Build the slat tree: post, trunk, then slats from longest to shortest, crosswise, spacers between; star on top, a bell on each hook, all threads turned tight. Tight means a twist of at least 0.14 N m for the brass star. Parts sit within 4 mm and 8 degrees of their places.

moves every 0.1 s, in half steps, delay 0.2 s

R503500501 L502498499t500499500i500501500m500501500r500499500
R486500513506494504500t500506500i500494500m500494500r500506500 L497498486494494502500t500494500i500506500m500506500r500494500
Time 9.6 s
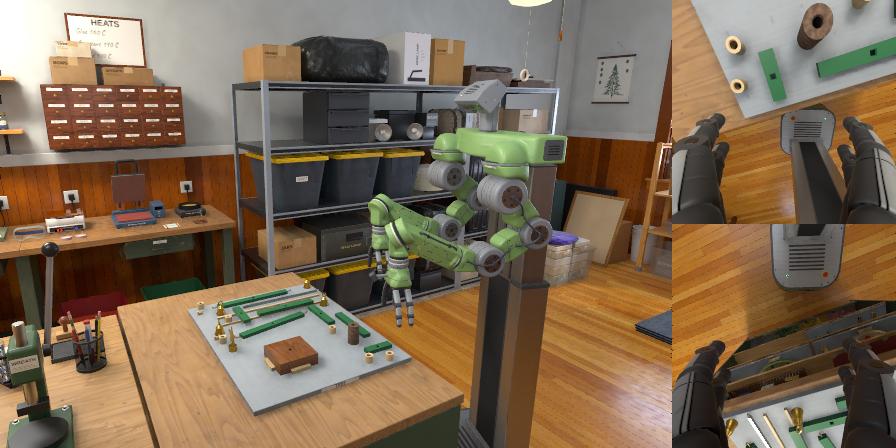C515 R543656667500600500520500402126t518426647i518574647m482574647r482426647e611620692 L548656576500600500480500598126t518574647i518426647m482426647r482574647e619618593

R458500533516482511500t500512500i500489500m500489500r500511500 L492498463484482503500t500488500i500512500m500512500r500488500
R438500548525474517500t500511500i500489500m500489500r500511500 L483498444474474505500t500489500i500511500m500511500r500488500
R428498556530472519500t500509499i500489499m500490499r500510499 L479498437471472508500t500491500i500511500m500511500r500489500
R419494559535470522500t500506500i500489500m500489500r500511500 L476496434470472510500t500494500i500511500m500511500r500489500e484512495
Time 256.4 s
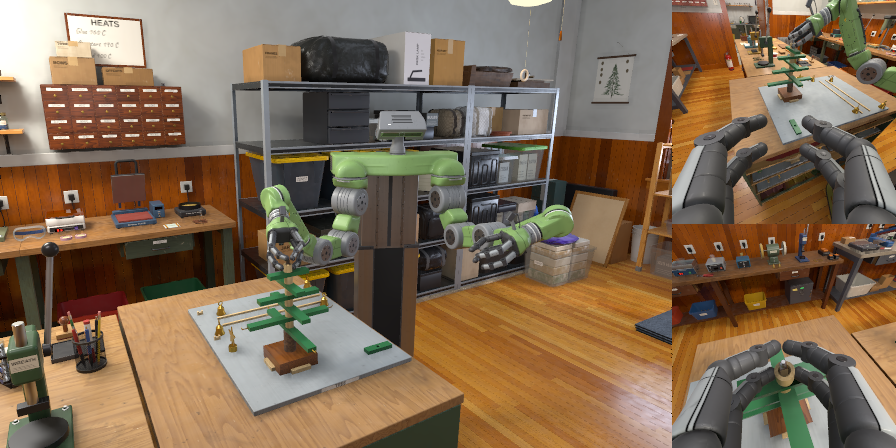C515 R468606551523554419404500473013t518484645i518513644m482519646r482482646e483628645 L605607563409539487485500599038t518527647i518473647m482473647r482527647e637613639

Rm500504500r500495500
Rr500499500
hold
hold
hold
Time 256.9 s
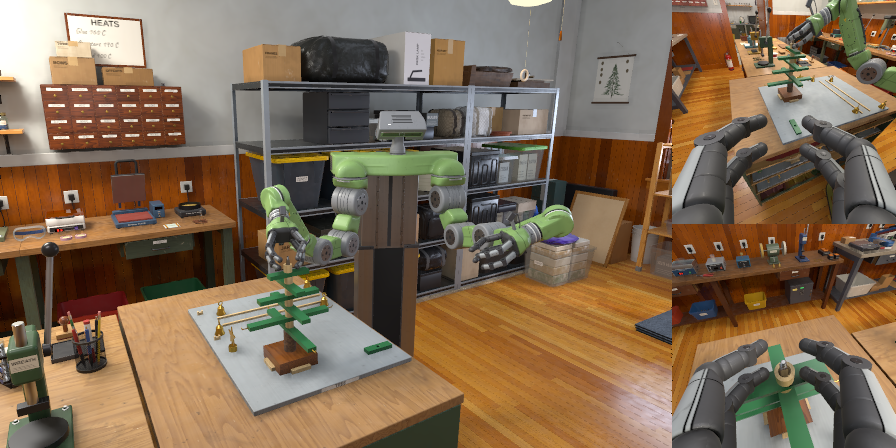C515 R468606551523554419404500473034t518475647i518525647m482526647r482475647e483628645 L605607563409539487485500599038t518527647i518473647m482473647r482527647e637613639

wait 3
R498486518t500499500i500501500m500501500r500499500
R494474532
R489460544
R486454547
R490460539
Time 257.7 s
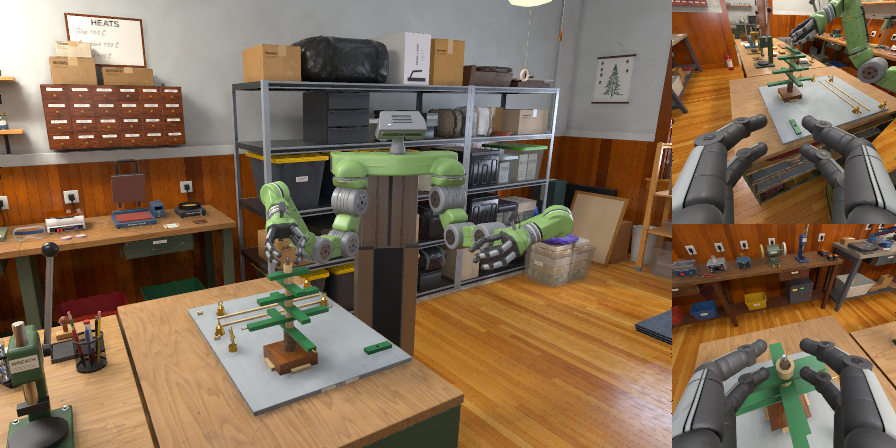C515 R466602556522554419404500473036t518474647i518526647m482526647r482474647e482626648 L605607563409539487485500599038t518527647i518473647m482473647r482527647e637613639

R494472527m500499500
R499484515
hold
hold
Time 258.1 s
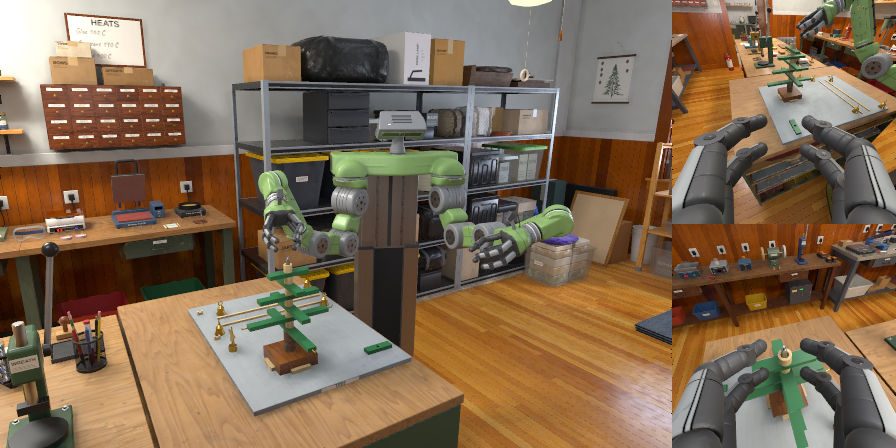C515 R465595562522554419404500473036t518474647i518526647m482526647r482474647e480622650 L605607563409539487485500599038t518527647i518473647m482473647r482527647e637613638

hold
B499500501
B495498509
B487494523
R500496506 B478489539
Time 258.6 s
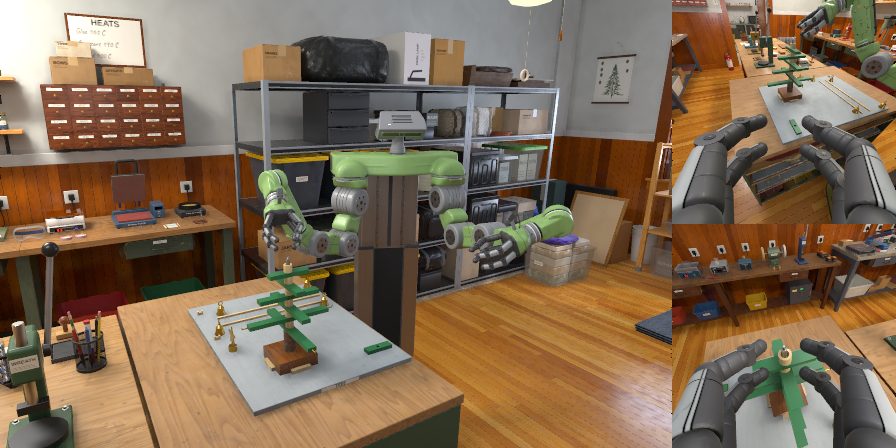C515 R465596562523554419404500473036t518474647i518526647m482526647r482474647e481622650 L605607563409539486485500599038t518527647i518473647m482473647r482527647e638613640

B470484553
B464481563
B461480568
B460479570
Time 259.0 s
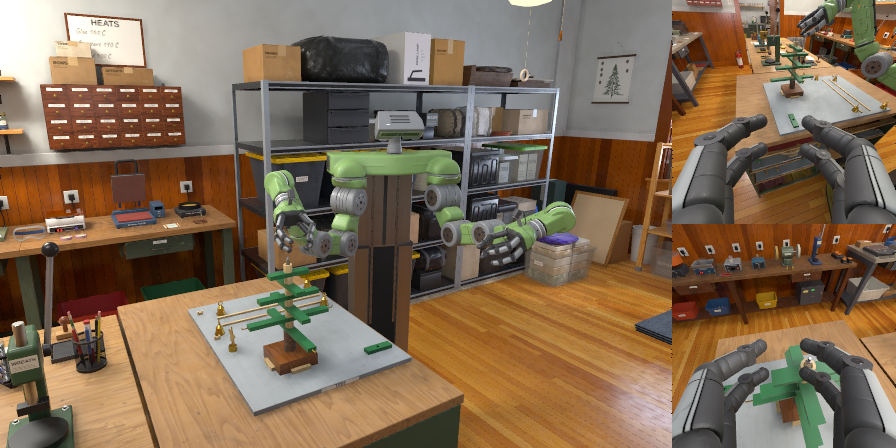C515 R480595560533555423408500461036t518474647i518526647m482526647r482474647e483622650 L618607580412539475473500596038t518527647i518473647m482473647r482527647e640613663

B463480567
B467483560
B474487548
B481490533
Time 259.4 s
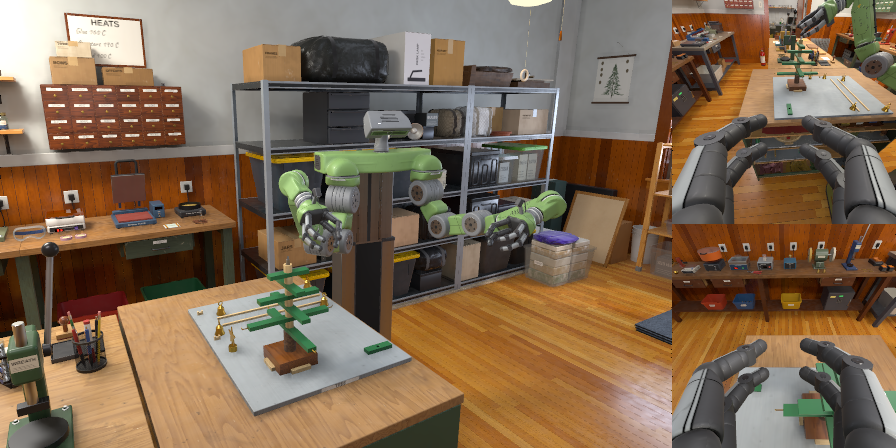C515 R499595562546554430417500445036t518474647i518526647m482526647r482474647e487622649 L632607606418539459456500590038t518527647i518473647m482473647r482527647e640613687

B490495517
hold
hold
hold
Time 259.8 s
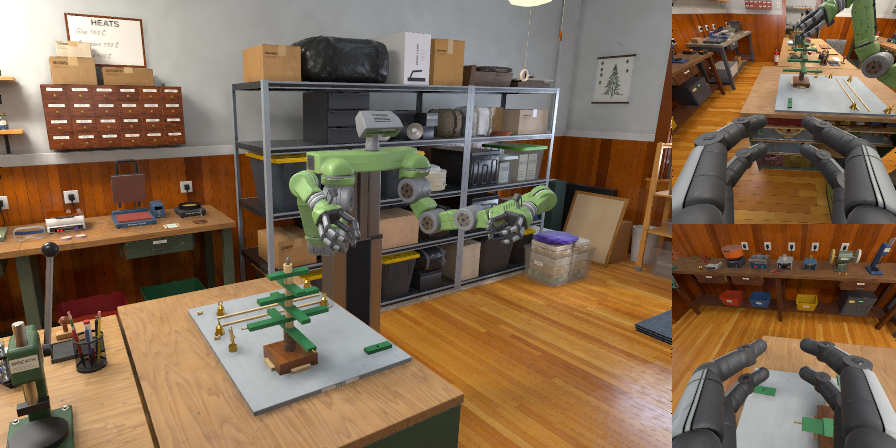C515 R510595564554554435423500436036t518474647i518526647m482526647r482474647e489622650 L637607622422539451446500584038t518527647i518473647m482473647r482527647e637613703

hold
hold
hold
hold
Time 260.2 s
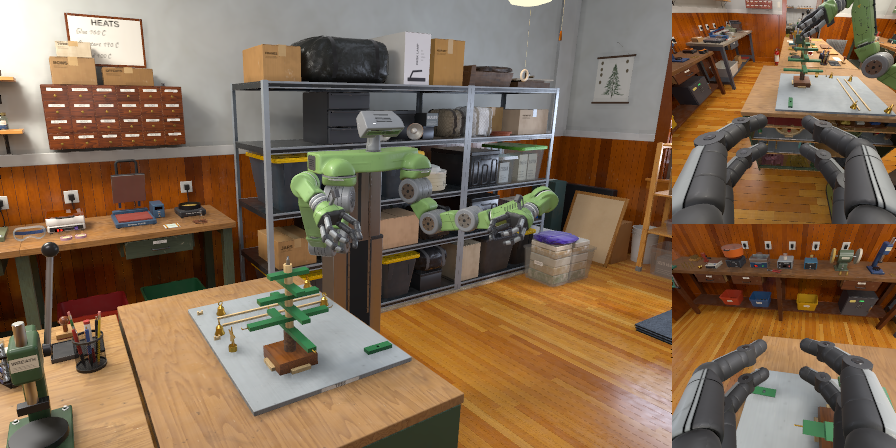C515 R510596563553555435423500436036t518474647i518526647m482526647r482474647e489622650 L638607621422539451446500584038t518527647i518473647m482473647r482527647e637613703

hold
hold
R503504501501490510500
R503510503501480521500
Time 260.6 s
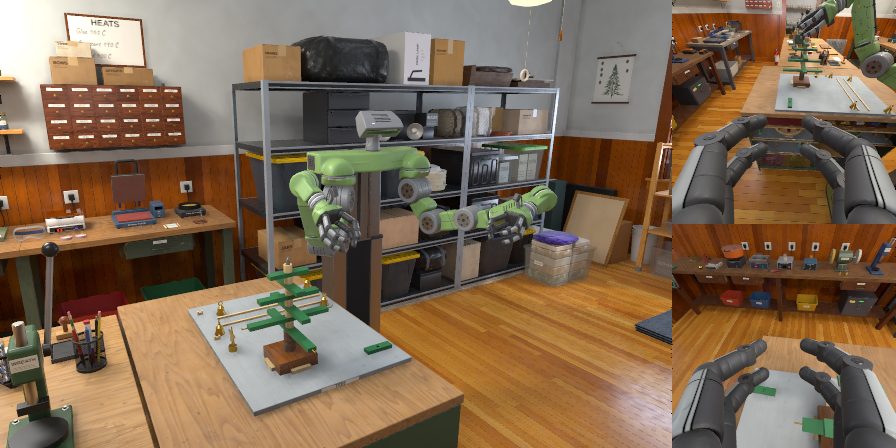C515 R510595564553554435423500436036t518474647i518526647m482526647r482474647e489622650 L638607621422539451446500584038t518527647i518473647m482473647r482527647e637613703

R503516503498470530500
R507520502496464539500
R510524503494460544500
R511524502491460543500
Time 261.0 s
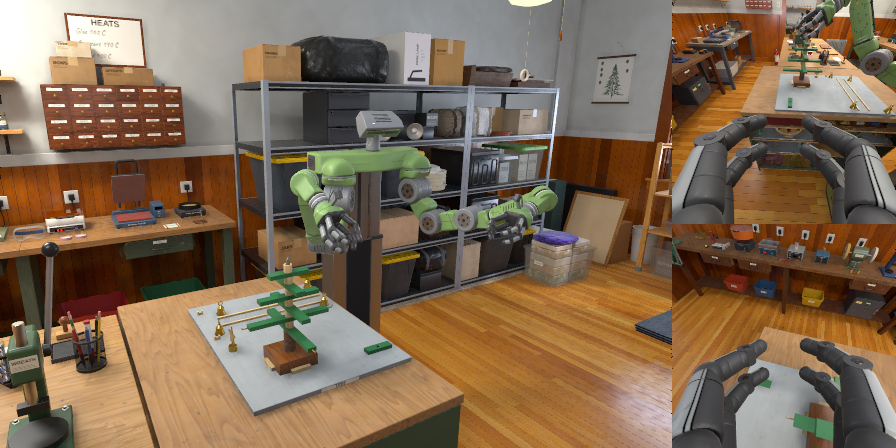C515 R511599564553563444436487424036t518474647i518526647m482526647r482474647e490617647 L638607622422539451446500584038t518527647i518473647m482473647r482527647e637613703

R510524503487462542500
R510526505484464541500
R510526505485464537500e522500501 Le501500497
R510526503486466534500
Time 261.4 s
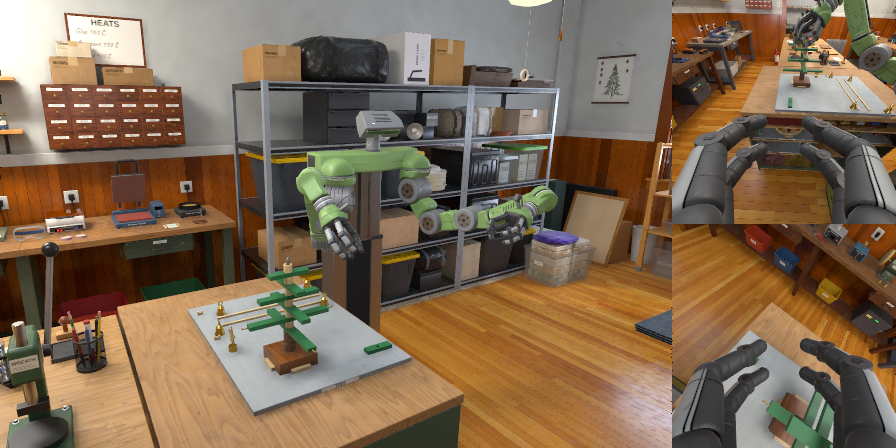C515 R512604564547575453463468413036t518474647i518526647m482526647r482474647e492615644 L638607621422539451446500584038t518527647i518473647m482473647r482527647e637613703

R510526503486466534500
R510528503486466532500
R510526503486464532500
R510526503487466530500
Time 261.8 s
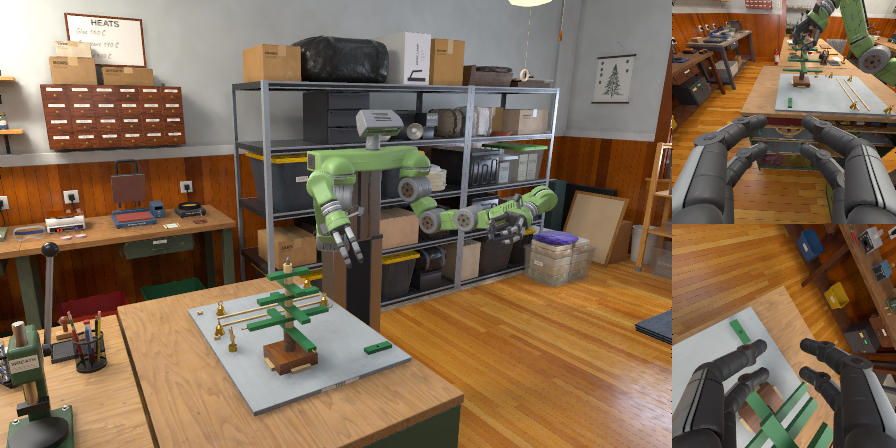C515 R515611564537582456502451413036t518474647i518526647m482526647r482474647e497617644 L638607622422539451446500584038t518527647i518473647m482473647r482527647e637613703

R510524505489466529500
R508524506491466530500
R510524503489466531500
R510524503489466531500
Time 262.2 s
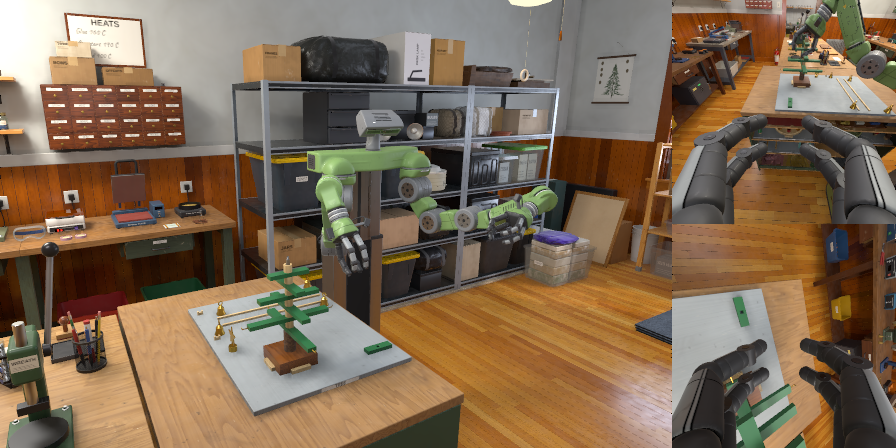C515 R516616564531584456531448421036t518474647i518526647m482526647r482474647e500620644 L638607621422539451446500584038t518527647i518473647m482473647r482527647e637613703

R510522503489466531500
R508522504487464532500
R508524506487460530500
R508524506489456529500
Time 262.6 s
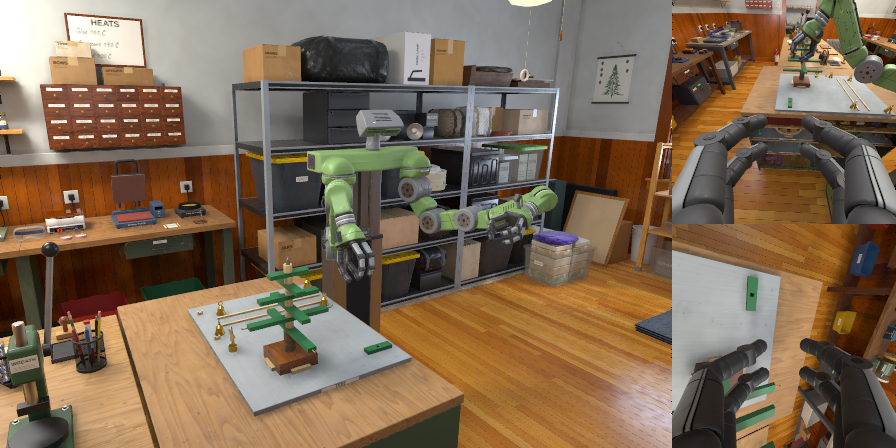C515 R518623565521588456565454439036t518474647i518526647m482526647r482474647e505626643 L638607621422539451446500584038t518527647i518473647m482473647r482527647e637613703

R510526503490452527500
R509526501492448526500
R507528502496446527500
R508528504501444527500
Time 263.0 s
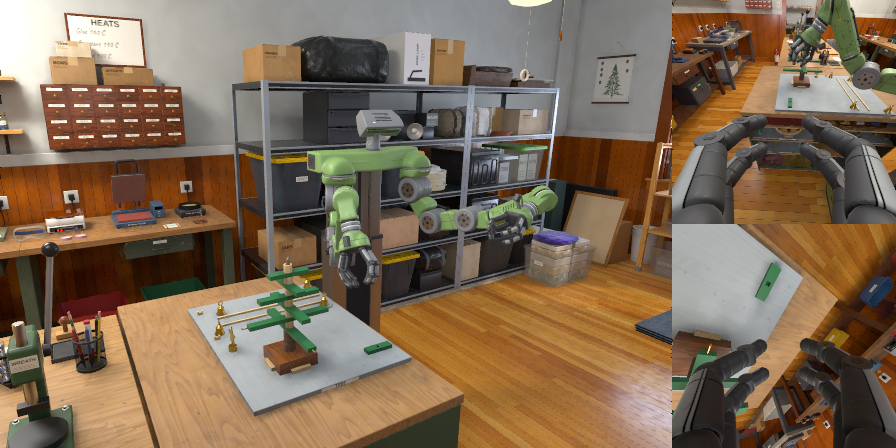C515 R520628565518588455587465465036t518474647i518526647m482526647r482474647e506631644 L638607622422539451446500584038t518527647i518473647m482473647r482527647e637613703

R510526503503442528500
R509526501506442530500
R511526501507444533500
R511526502508446535500
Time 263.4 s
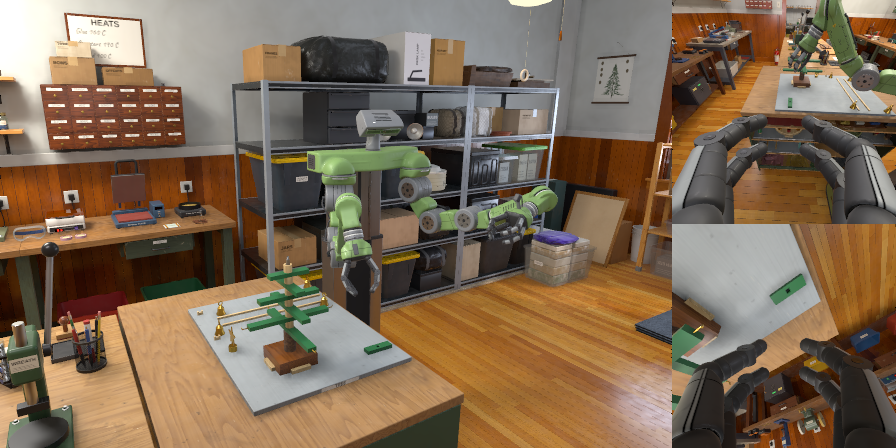C515 R522634565517591462599484505036t518474647i518526647m482526647r482474647e507631644 L638607621422539451446500584038t518527647i518473647m482473647r482527647e637613703

R511526502508446535500
R510526503508448535500
R510526505507448533500
R512528504508448531500
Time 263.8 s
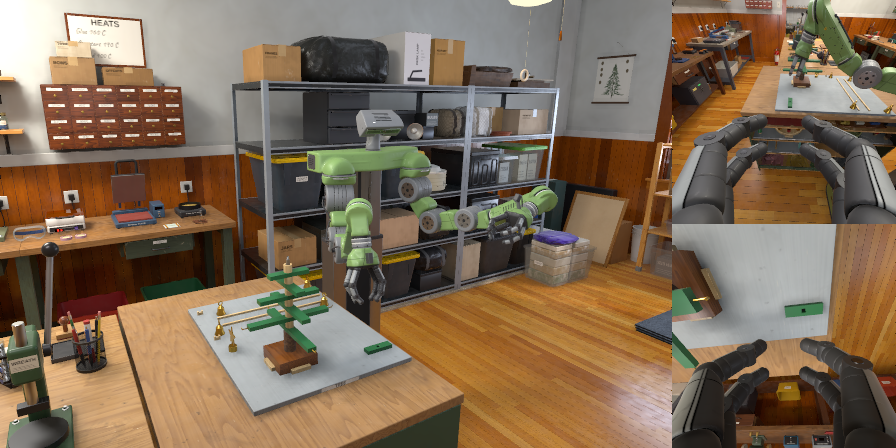C515 R524641565505597475587509549036t518474647i518526647m482526647r482474647e513626643 L638607621422539451446500584038t518527647i518473647m482473647r482527647e637613703

R511530502510448528500
R510528503509448527500
R510528503510448524500
R510528503512448523500
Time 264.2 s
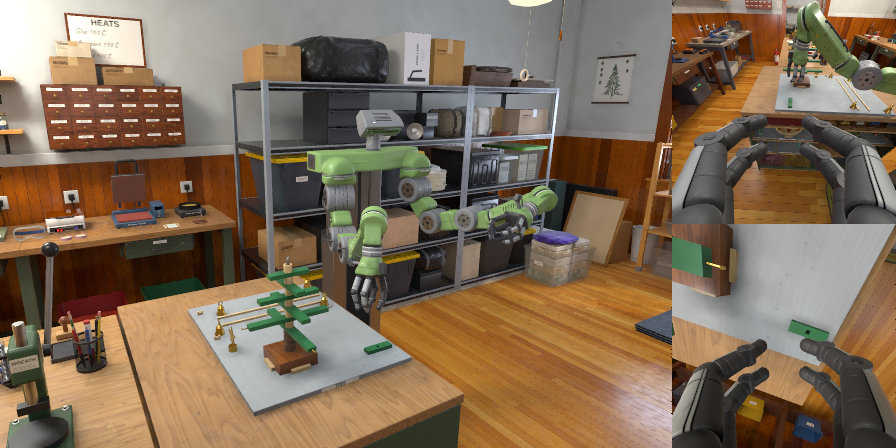C515 R526648565491598481558521579036t518474647i518526647m482526647r482474647e517627642 L638607622422539451446500584038t518527647i518473647m482473647r482527647e637613703

R510526503515448525500
R511526502515448526500
R510528503515448526500
R510526505513448527500
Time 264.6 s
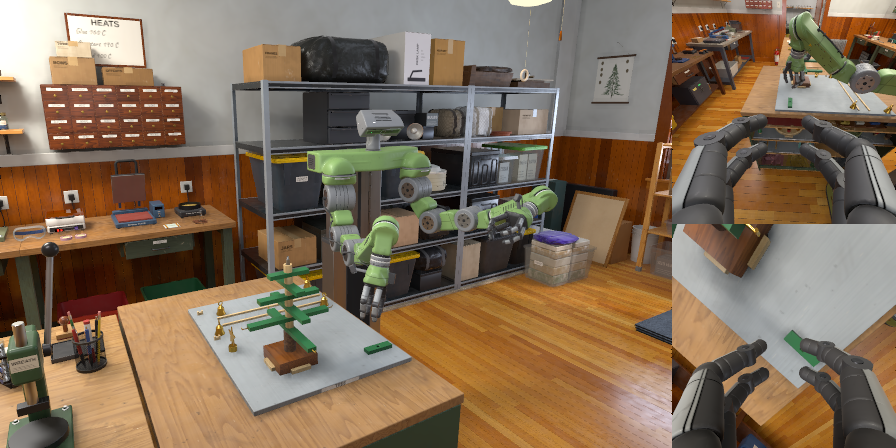C515 R528653565482597485525520595036t518474647i518526647m482526647r482474647e521628641 L638607621422539451446500584038t518527647i518473647m482473647r482527647e637613703

R510526505512448530500
R510526505508448531500
R510526505506450530500
R506528506503456527500
